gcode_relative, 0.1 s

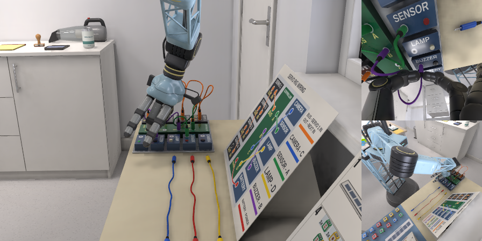R 614 201 54, -29 18 -94, -64 -77 4, 4, tips 0 -16 158, 30 126 155, 0 12 160, -30 126 156. Base. Camera 339 -862 463, 30 89 -33, 95 -33 -2

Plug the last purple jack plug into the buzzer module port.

G91 G1 X0.0 Y0.0 Z0.0 A0.0 B0.0 C0.0 S0.0
